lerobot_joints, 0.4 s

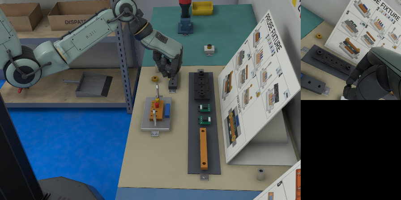R joints -46 6 106 -23 -82 37, 484 333 100, 0 1 -100, 99 12 0, 0, tips 19 43 148, 22 68 150, 8 52 79, -14 49 71. Torso joints 723. Camera 841 -585 771, -34 71 -62, 92 37 -8
{"j1.pos": -46.3, "j2.pos": 6.0, "j3.pos": 105.9, "j4.pos": -22.5, "j5.pos": -82.2, "j6.pos": 36.7, "grip.pos": 0, "thumb_x.pos": 19.2, "thumb_y.pos": 42.8, "thumb_z.pos": 147.9, "index_x.pos": 21.6, "index_y.pos": 68.5, "index_z.pos": 150.0, "middle_x.pos": 8.5, "middle_y.pos": 52.4, "middle_z.pos": 78.7, "ring_x.pos": -13.6, "ring_y.pos": 49.4, "ring_z.pos": 70.8, "t1.pos": 723.3}

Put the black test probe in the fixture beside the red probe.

{"j1.pos": -36.5, "j2.pos": -1.6, "j3.pos": 114.8, "j4.pos": -17.5, "j5.pos": -80.6, "j6.pos": 27.6, "grip.pos": 0, "thumb_x.pos": 20.5, "thumb_y.pos": 53.0, "thumb_z.pos": 145.0, "index_x.pos": 23.7, "index_y.pos": 58.1, "index_z.pos": 145.9, "middle_x.pos": 8.5, "middle_y.pos": 53.8, "middle_z.pos": 76.0, "ring_x.pos": -13.6, "ring_y.pos": 51.2, "ring_z.pos": 68.0, "t1.pos": 723.2}
